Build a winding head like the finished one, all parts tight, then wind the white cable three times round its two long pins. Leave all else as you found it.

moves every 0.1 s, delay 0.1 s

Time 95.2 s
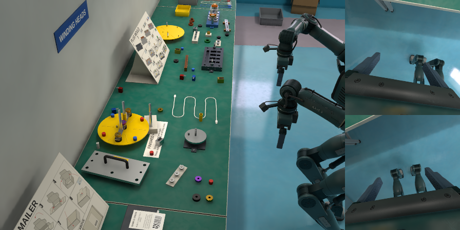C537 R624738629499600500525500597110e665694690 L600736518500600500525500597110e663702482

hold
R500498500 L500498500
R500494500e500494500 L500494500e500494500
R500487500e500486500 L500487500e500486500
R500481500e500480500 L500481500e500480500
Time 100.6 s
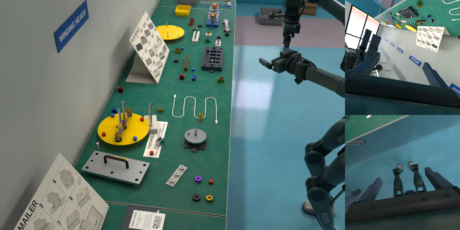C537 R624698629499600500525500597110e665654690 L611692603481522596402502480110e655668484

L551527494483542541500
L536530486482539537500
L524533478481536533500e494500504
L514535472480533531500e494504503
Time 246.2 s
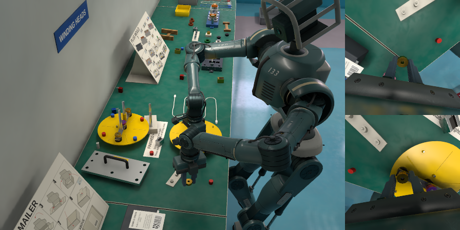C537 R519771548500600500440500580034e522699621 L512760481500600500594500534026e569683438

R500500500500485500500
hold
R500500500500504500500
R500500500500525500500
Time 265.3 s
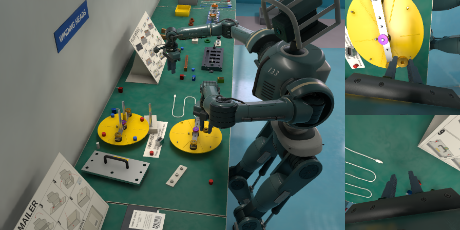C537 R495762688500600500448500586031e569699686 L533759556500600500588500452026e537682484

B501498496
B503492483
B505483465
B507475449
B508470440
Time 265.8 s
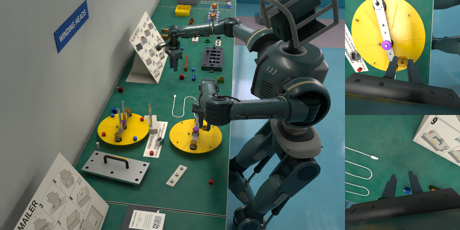C537 R502762700500600501454500589031e578699696 L531759565500600500584500446026e529682496

B508469438
B507472444
L500500499 B506479456
B504487472
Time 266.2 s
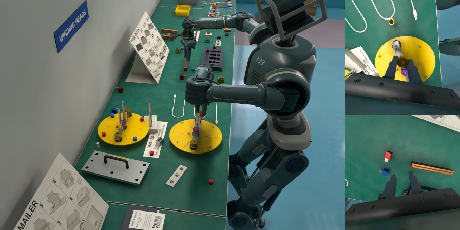C537 R523762730500600500470500595031e596699712 L529759592500600500574500433026e515682523

hold
hold
hold
hold
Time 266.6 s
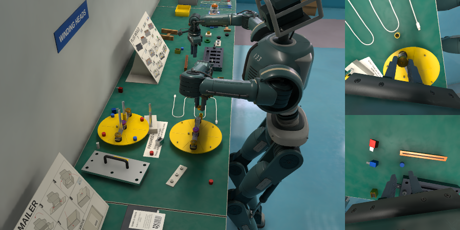C537 R528762735500600500473500596031e599699713 L529759597500600500572500431026e514682526

hold
hold
hold
R501516500 L498505497
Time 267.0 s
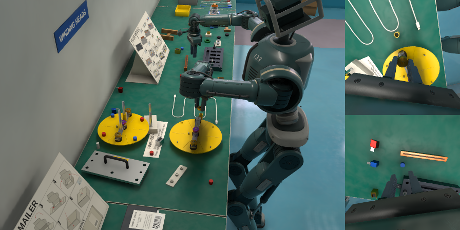C537 R527762735500600500473500596031e598699713 L529759596500600500572500431026e514682526

R501534501 L496510494
R501546500 L494514492500500499500
R501545500 L495513493
R501540500 L497510496
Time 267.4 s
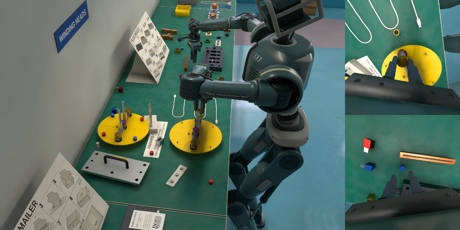C537 R528776735501600500472500596031e596704712 L527764594501600500572500431026e514685523

R501532501 L500507500
R500518500 L501506502
R500506500501500501469 L501506502
R500500500 L501506501
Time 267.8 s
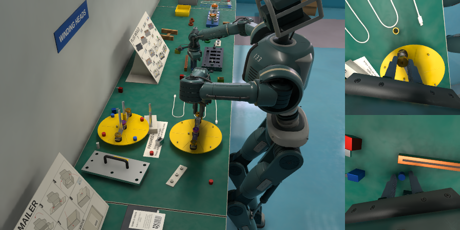C537 R528787735500600500472500596031e594707711 L527767594501600500572500431026e514686524

L500505500
hold
hold
hold
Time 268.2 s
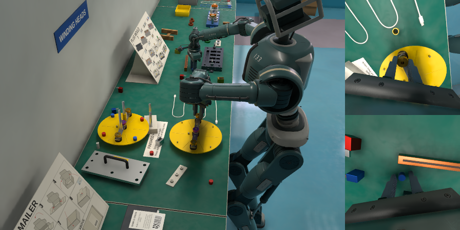C537 R528787735500600501472499596031e595707711 L527768594501600500572500431026e514687524

hold
hold
R500497500
R500483500
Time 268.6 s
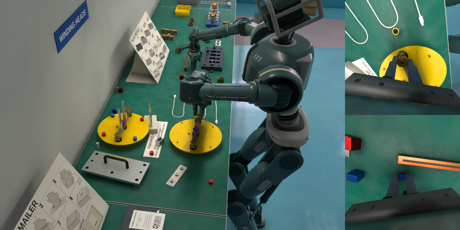C537 R528787735500600501472499596017e595707711 L527768594501600500572500431026e514687524

R499466499
R499454493500498499500
R497452485499495499500
R494460473499490500500
